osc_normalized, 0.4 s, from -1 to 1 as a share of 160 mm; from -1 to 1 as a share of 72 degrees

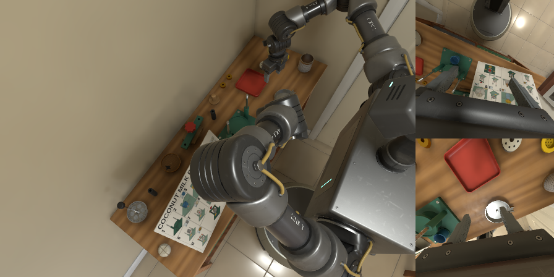R 474 -400 1006, 0 0 -100, -36 -93 0, 64. L 325 24 1207, 0 0 -100, -10 100 0, 110. Base. Camera 256 344 1993, 30 -30 -91, -86 -50 -11

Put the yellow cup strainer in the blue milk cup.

[0.040, -0.374, -0.096, 0.000, 0.000, 0.000, -0.15, 0.000, 0.000, 0.000, 0.000, 0.000, 0.000, -1.00, 0.000, 0.000, 0.000]
